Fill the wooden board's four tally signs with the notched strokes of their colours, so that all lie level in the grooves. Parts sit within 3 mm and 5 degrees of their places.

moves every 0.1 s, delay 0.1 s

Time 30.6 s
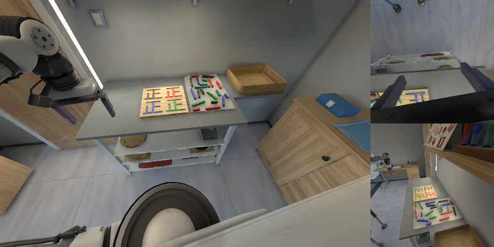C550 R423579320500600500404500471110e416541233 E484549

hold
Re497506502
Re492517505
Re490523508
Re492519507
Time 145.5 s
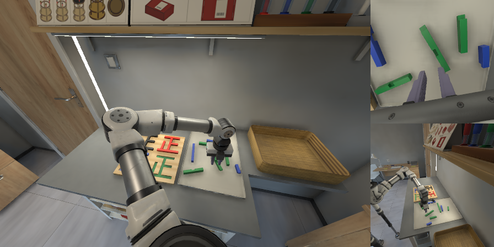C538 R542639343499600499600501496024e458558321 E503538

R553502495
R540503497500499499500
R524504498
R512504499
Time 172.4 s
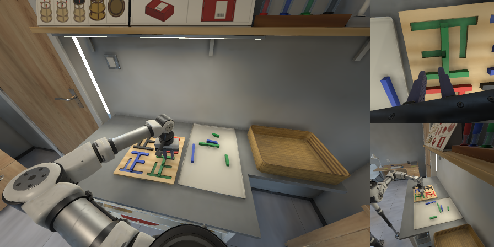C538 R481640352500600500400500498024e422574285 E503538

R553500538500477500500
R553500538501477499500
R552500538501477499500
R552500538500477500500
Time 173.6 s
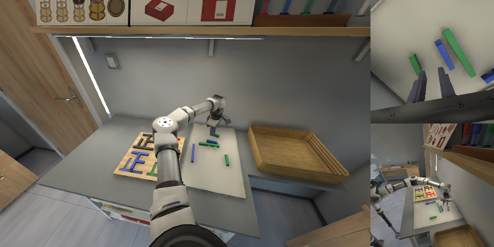C538 R544640399500600499445499417024e485576334 E503538

R508504507501496500500
R502504504
R500503502
hold
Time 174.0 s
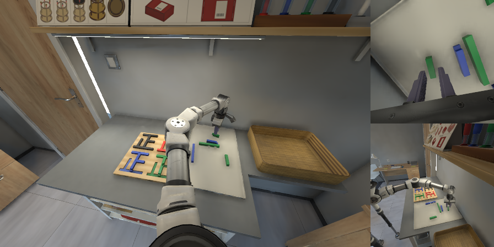C538 R551642405499600500455500411024e494578336 E503538

hold
hold
R500506500
R500512501500501500500
R501516501
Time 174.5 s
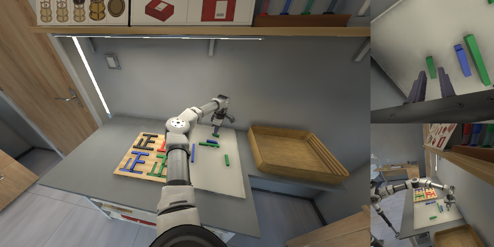C538 R551642405500600500454500411024e493578336 E503538

R501514501
R500509500
hold
hold
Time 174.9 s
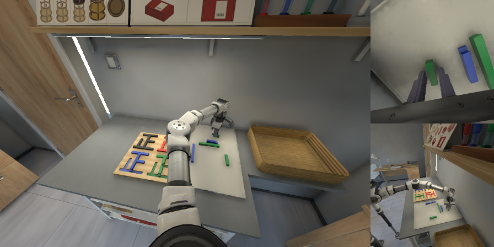C538 R551649405500600500454500411024e494581336 E503538

R500499500500500499476
hold
R500501500500500500500
hold
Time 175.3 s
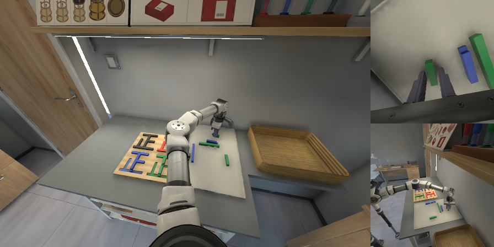C538 R551648405500600500454500411024e494581336 E503538

hold
hold
hold
hold
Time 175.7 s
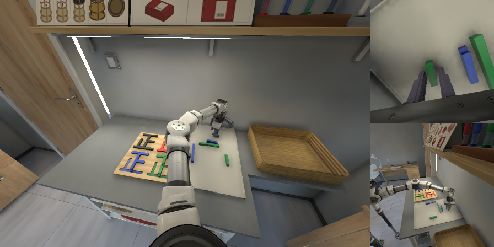C538 R551649405500600500454500411024e494581336 E503538

hold
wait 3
R500495500
R500489500
R498482498
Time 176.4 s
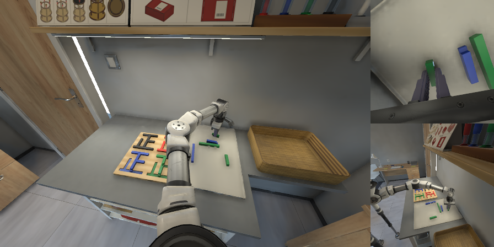C538 R551648405500600500454500411013e494581336 E503538

R494479495
R484480487500498500500
R473483479500496500500
R461490470499495500500
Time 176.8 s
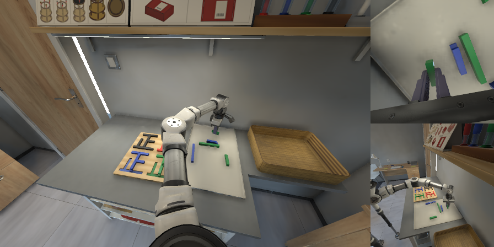C538 R548640402500600501455501411013e488576335 E503538

R454496463499495500500
R449500459499494500500e436497474
R448500458499493500500e440497470
R448500457499493500500e444497466
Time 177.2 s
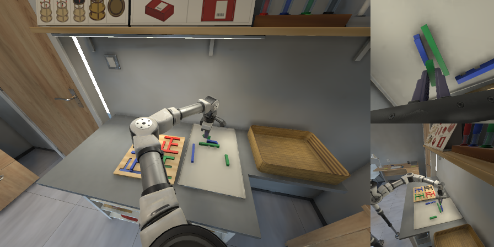C538 R530637387500600501462501408013e463573327 E503538

R448500457499494500500
R447501458499494500500
R447501458499493500500
R447501457499493500500
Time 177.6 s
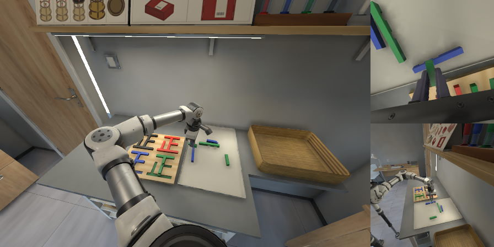C538 R508637369500600501471501404013e440570310 E503538

R448501458499494500500
R452502461499494501500
R458504466499494501500
R469506475500496500500
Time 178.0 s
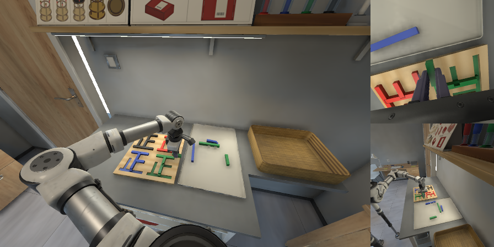C538 R489637353500600501479501402013e423569287 E503538

R480506484500498500500
R490506492
R496506497
R499505500
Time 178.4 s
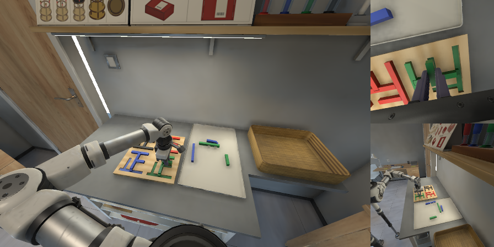C538 R477639343500600500484500401013e418569276 E503538

R500503500
hold
hold
hold
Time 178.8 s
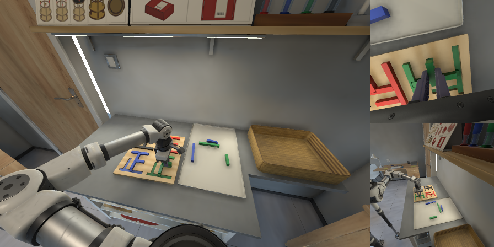C538 R477641343500600500484500401013e418570276 E503538

R500501501
R499503501
R499505501500499500500
R499505500
R499505500
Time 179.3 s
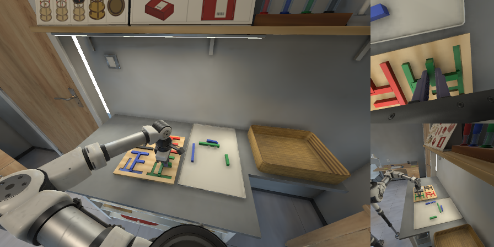C538 R476642343500600500485500401013e418571276 E503538

R499505500
R500505500
R500504500
R500503500
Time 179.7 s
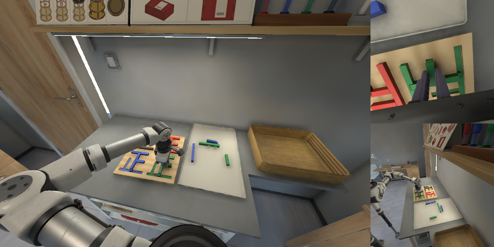C538 R476644343500600500485500401013e418572276 E503538

R500503500
R500504500
R500505500
R500504500
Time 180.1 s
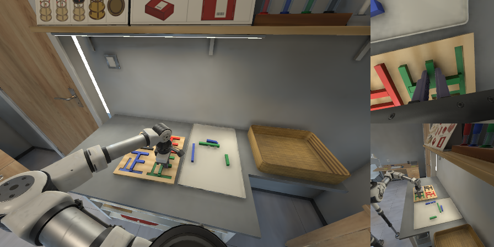C538 R476646343500600500485500401013e418573276 E503538

hold
hold
R500501500500500500511
hold
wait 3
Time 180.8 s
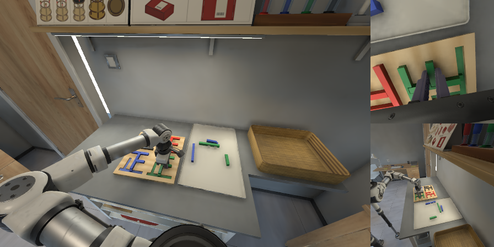C538 R476646343500600500485500401013e418573276 E503538

hold
R500498500
R500494500
R501490501500501500500
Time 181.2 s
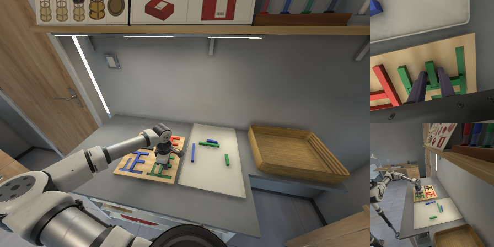C538 R476646343500600500485500401024e418573276 E503538

R504487501500503500500
R513487502500507500500
R525487503500513500500
R538491505500520500500
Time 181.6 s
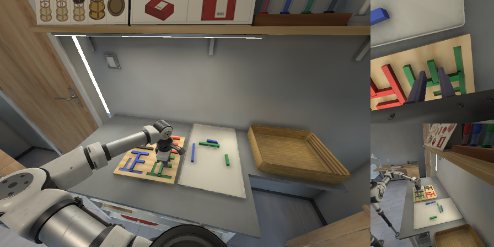C538 R479641344500600500480500402024e419570277 E503538

R550496507500526500500
R558499508500530500500
R561500508500532500500e530506548
R561500508500532500500
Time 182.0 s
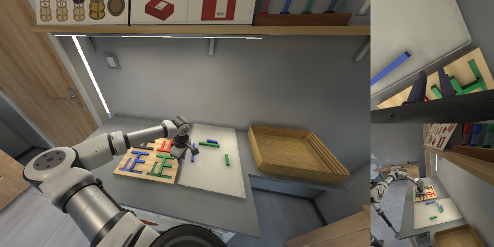C538 R499639347500600500446500416024e427570293 E503538

R561500508500532500500
R561500508500532500500
R562500507500532500500
R561500507500531500500
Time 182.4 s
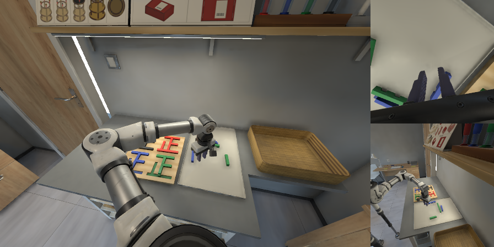C538 R525639351500600500413500450024e444572314 E503538

R559501508500531499500
R552502507500528499500
R542503505500522500500
R530503504501515500500
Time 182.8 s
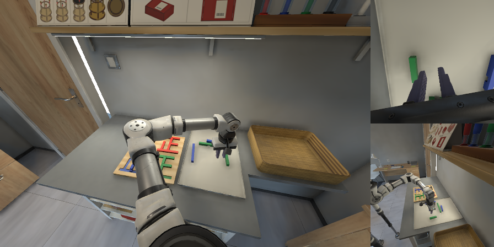C538 R549640354500600500400500494024e464574327 E503538

R517504503501509499500
R506504501
R501503500
R500501500500500500500
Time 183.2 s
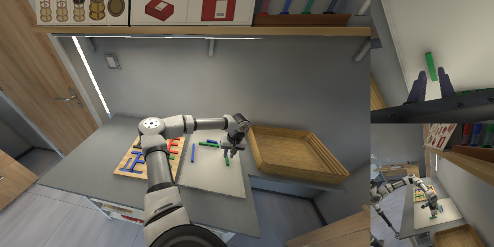C538 R558641355500600500400500509024e472575331 E503538

hold
hold
R500506500
R501513501
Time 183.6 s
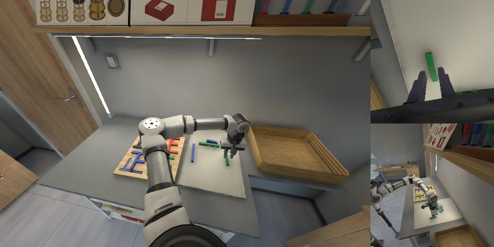C538 R558642355500600500400500509024e472575331 E503538

R501516501
R500514500500501500500
R500508500
R500503500
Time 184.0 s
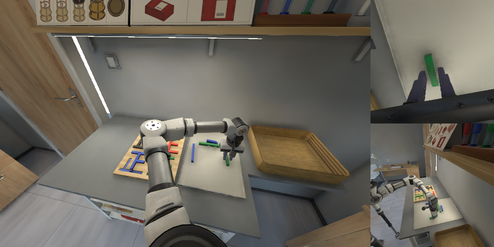C538 R558647356500600500400500510024e473578331 E503538

hold
R500500499500500500476
hold
R500501500
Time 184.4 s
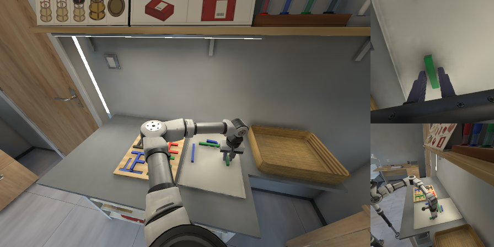C538 R558648355500600500401500510024e473578331 E503538

hold
hold
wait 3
R500496500
R499490500500499500500
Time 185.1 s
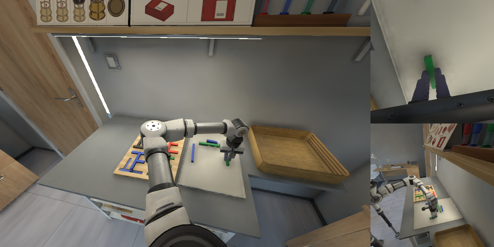C538 R558648355500600500401500510013e473578331 E503538

R497483500500497500500
R493479499500494500500
R484479498500486500500
R473483497500476500500e475492489
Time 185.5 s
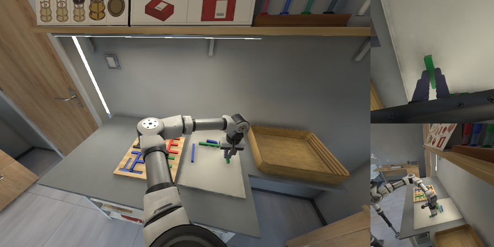C538 R556641355500600500400500503013e471575330 E503538

R462490495500466500500e466495484
R453496494499459500500
R449499493499455500500
R448500493500453500500
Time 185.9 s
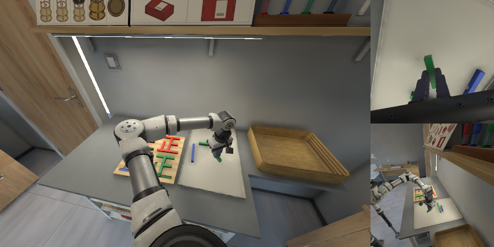C538 R539637353500600500412500452013e457572323 E503538

R447500493500453500500
R447500493500453500500
R447500493500453500500
R448500493500453500500
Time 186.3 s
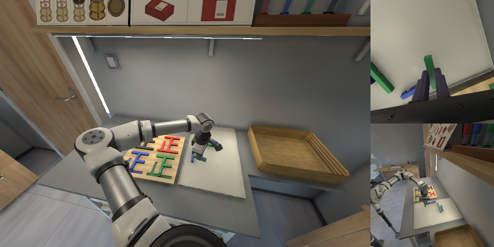C538 R516637349500600501464501407013e439569309 E503538

R448501493499453500500
R447501493499453500500
R447500493500453500500
R447499493500453500500e479497458
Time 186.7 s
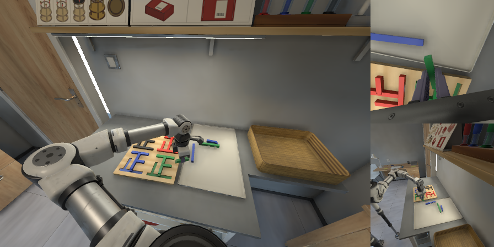C538 R494637346500600500533500406013e426567291 E503538

R448500494500453500500e482497459
R449501494500454500500e485498461
R452502494500457500500
R458504494500462500500
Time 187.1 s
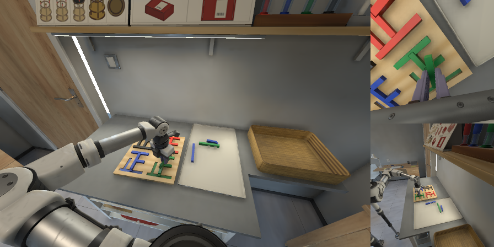C538 R474637343500600500581500442013e418565273 E503538

R469507496500472501500
R480509498500483501500
R490509499500492500500
R497508499500497500500
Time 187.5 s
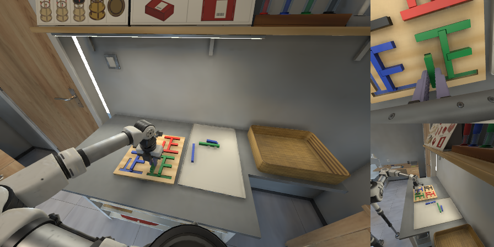C538 R460640341500600500599500483013e416565264 E503538

R500506500
R500504500
R500502500
hold
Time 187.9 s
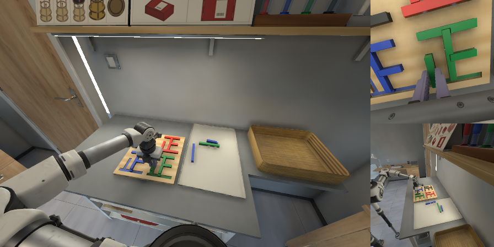C538 R459643341500600500599500484013e416566264 E503538

hold
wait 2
R500501500499500500500
R500502499
R500504499
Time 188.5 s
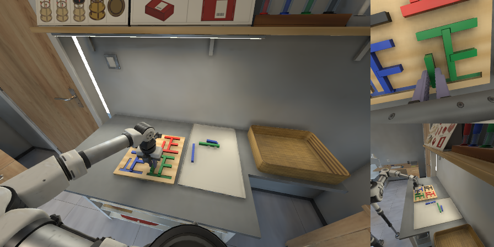C538 R460643341500600499599500484013e416566264 E503538

R500505500
R500504500
R500503500
R500503500
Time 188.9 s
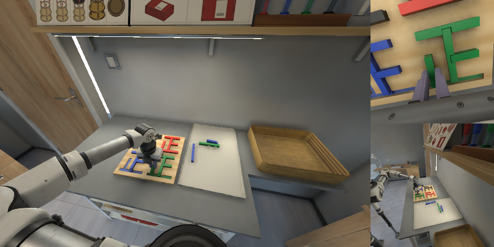C538 R460645340500600499599500484013e416567265 E503538

R500503501
R500503501
R500503500
R500502500
